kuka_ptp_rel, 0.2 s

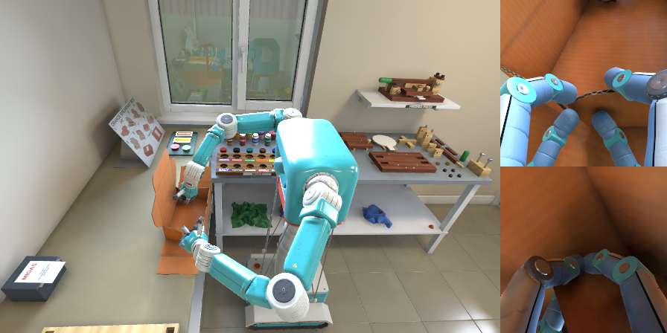R joints 93 15 -92 67 -103 78 -27, 550 -34 17, 28 -20 -94, 16 -95 26, 1, tips 0 -6 123, 7 0 123, 0 8 121, -7 0 123. L joints 39 69 -54 106 -53 21 -127, 497 202 60, 43 -81 -40, -73 -57 38, 32, tips 0 30 123, 16 0 119, 0 -15 118, -19 0 120. Torso joints 364. Base. Camera 331 896 877, -7 -81 -58, -100 4 5

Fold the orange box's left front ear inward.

R: PTP_REL {A1 0.01, A2 0.07, A3 0.00, A4 0.13, A5 -0.02, A6 0.00, A7 0.07}
R: GRIP(0.0)
L: PTP_REL {A1 0.63, A2 0.18, A3 -0.39, A4 0.25, A5 -0.02, A6 -0.06, A7 0.95}
L: GRIP(18.3)
L: SET_thumb({thumb_x 0.0, thumb_y 1.9, thumb_z 1.5})
L: SET_index({index_x 3.4, index_y 0.0, index_z 1.6})
L: SET_middle({middle_x 0.0, middle_y -3.1, middle_z 1.1})
L: SET_ring({ring_x -3.2, ring_y 0.0, ring_z 1.7})
